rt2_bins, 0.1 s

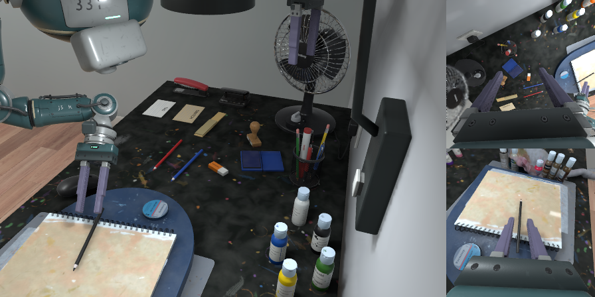R 282 -99 103, 69 -35 -64, -45 -89 0, 28. L 270 404 369, 8 -2 -100, 50 -86 6, 80. Camera 918 -72 642, -76 34 -56, 40 92 1

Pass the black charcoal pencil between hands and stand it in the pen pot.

0 130 127 123 128 128 128 166 128 128 128 128 128 128 0
